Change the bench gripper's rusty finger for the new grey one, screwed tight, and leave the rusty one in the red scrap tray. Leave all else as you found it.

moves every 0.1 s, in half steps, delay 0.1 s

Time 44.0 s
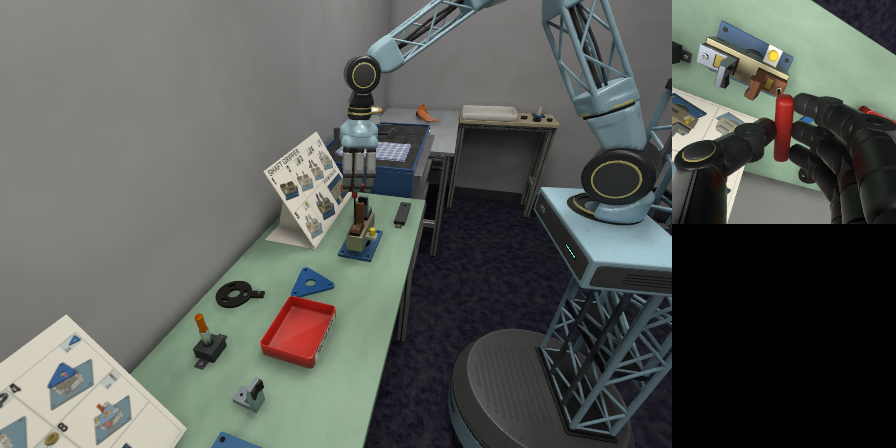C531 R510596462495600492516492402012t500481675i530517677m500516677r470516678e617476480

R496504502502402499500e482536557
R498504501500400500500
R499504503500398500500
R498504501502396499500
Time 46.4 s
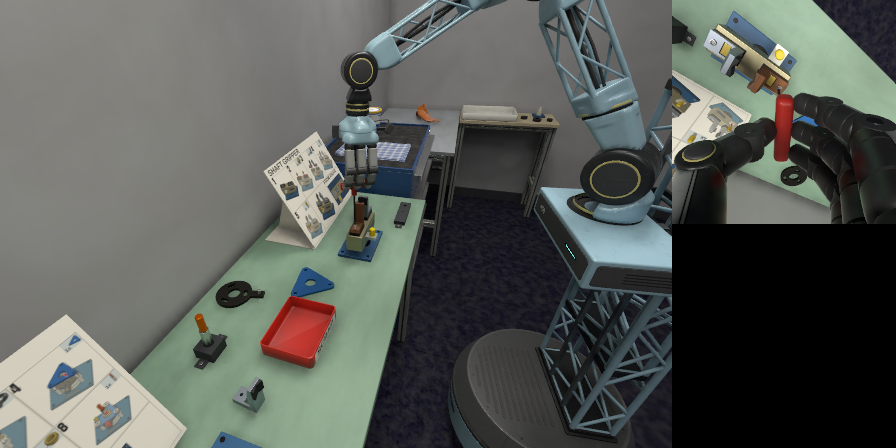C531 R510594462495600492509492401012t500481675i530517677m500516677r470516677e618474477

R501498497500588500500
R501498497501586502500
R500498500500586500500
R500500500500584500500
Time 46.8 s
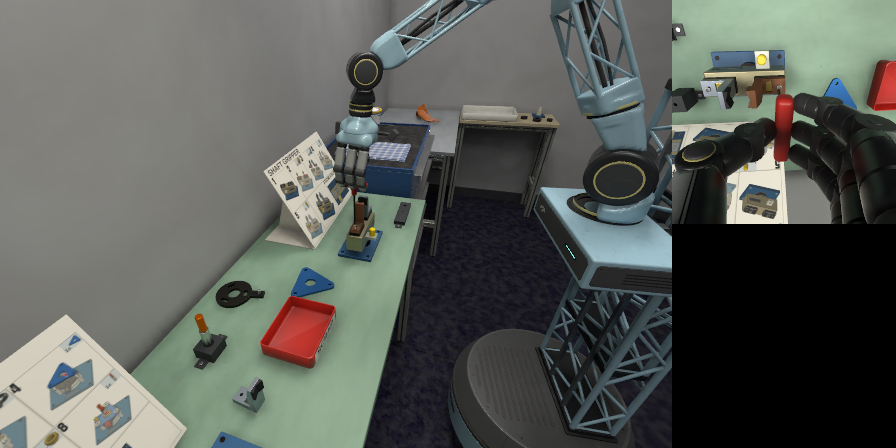C531 R510594462491600497448493415012t500481675i530517677m500516677r470516677e619471468

R499500498500584500500
R501498497500584500500
R499498498500584500500
R498498501500582500500
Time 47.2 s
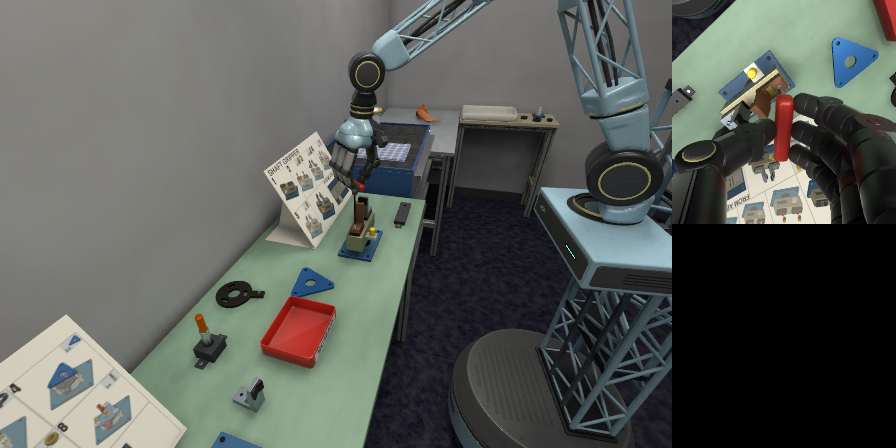C531 R510594462491600502409493460012t500481675i530517677m500516677r470516677e618470461

R500500500500582500500e492500480
R500498500500584500500
R500500500500584500500
R497500499500586500500
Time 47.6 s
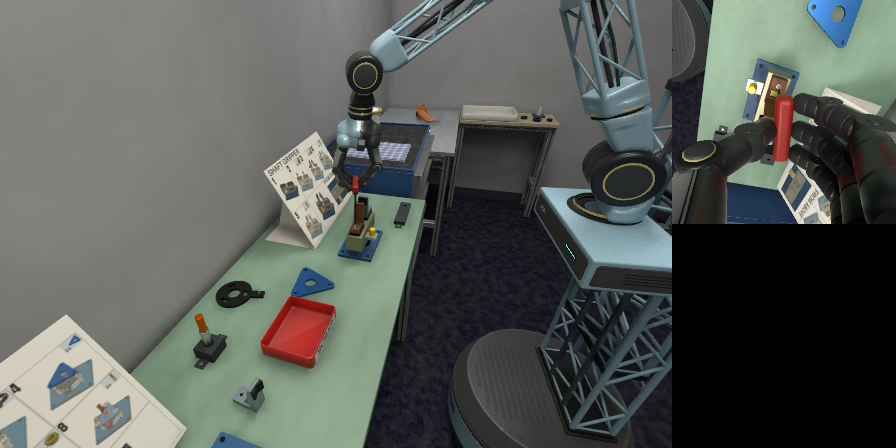C531 R510594463494600506401493511012t500481675i530517677m500516677r470516677e617470457

R499500498500586500500
R498498501500588500500
R500500500500590500500
R500500500500592500500
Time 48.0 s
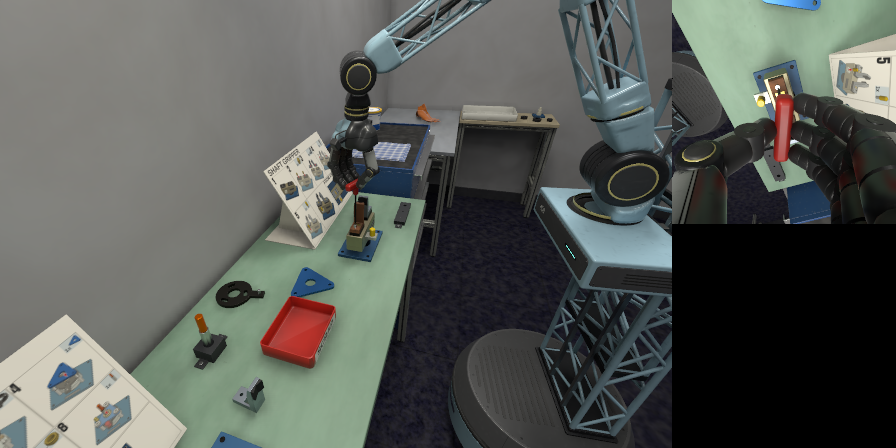C531 R510593463499600509432493573012t500481675i530517677m500516677r470516677e613471451

R498500501500592500500
R498500501500594500500
R501500502500596500500
R501498502500598500500
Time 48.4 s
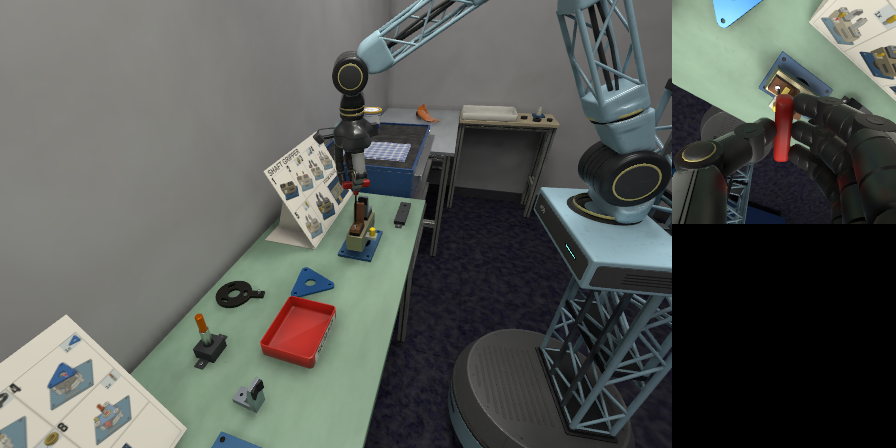C531 R510594462505600507493493600012t500481675i530517677m500516677r470516677e609473447

R501498502500600500500
R501502502500600500500e487506495
R500502500498598501500
R501498502498598501500
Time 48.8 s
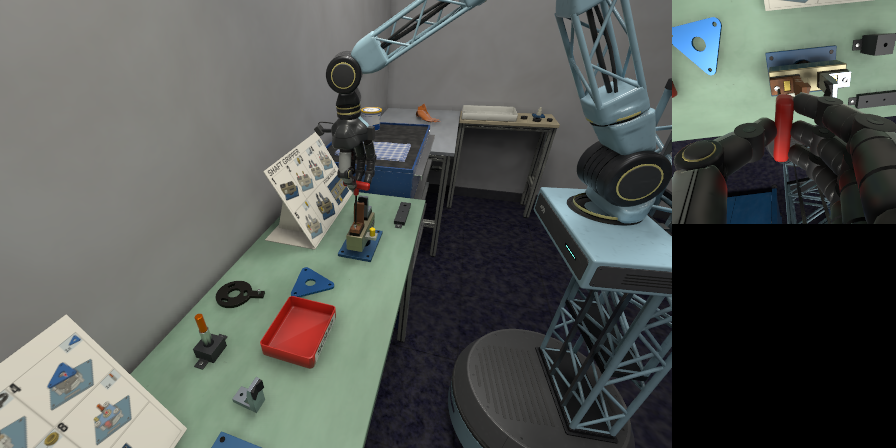C531 R510594462508600502560493580012t500481675i530517677m500516677r470516677e607474445

R501498502498598501500
R500500500499598498500
R501500502499586498500
R501498502500568500500
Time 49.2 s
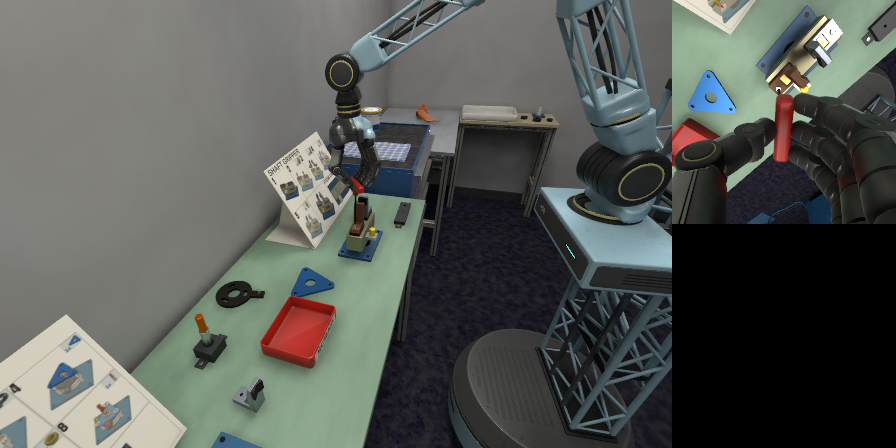C531 R510594463508600496597493522012t500481675i530517677m500516677r470516677e606474442

R502498499500540500500
R500498500500516500500
hold
R501500502500500500500
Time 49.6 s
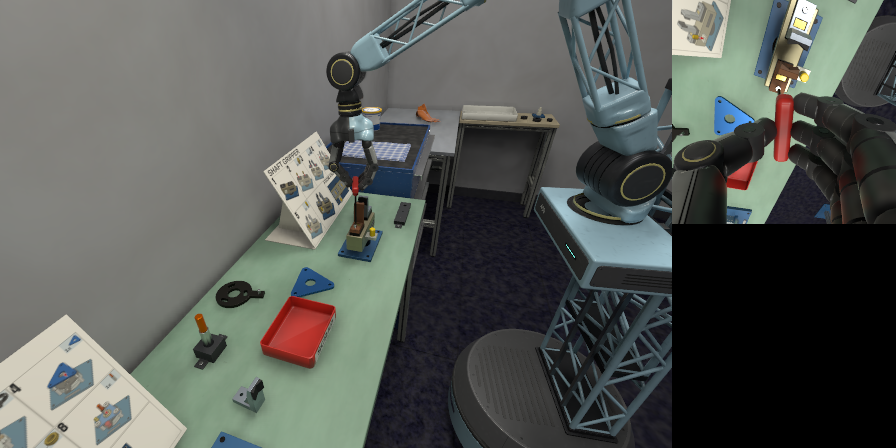C531 R510594463507600494600493497012t500481675i530517677m500516677r470516677e606474441

hold
R500502500
R499504498
R501506497
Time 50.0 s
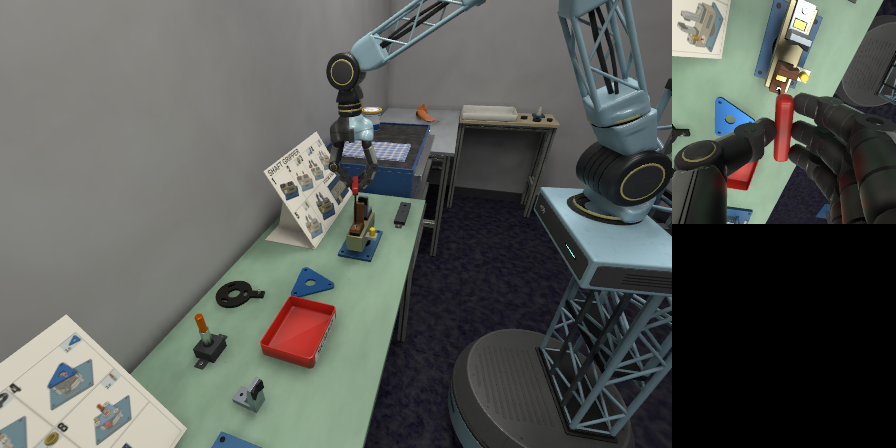C531 R510594463507600494600493497012t500481675i530517677m500516677r470516677e606474441

R502506499
R500508500
R500510500
hold
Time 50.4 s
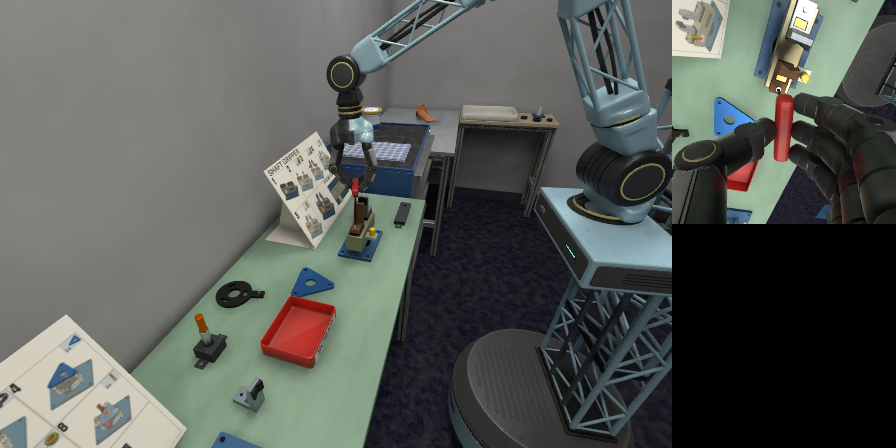C531 R510595463507600494600493497012t500481675i530517677m500516677r470516677e606474441

hold
hold
R500502500500478500500
R500502500500454500500
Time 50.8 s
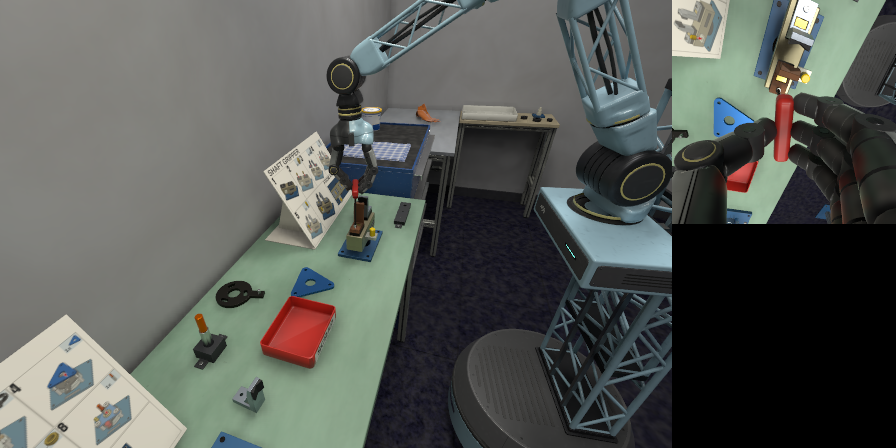C531 R510596463507600494600493498012t500481675i530517677m500516677r470516677e605474441

R500502500500428500500
R498502501500410500500
R499502498500400500500
R499502498500400500500
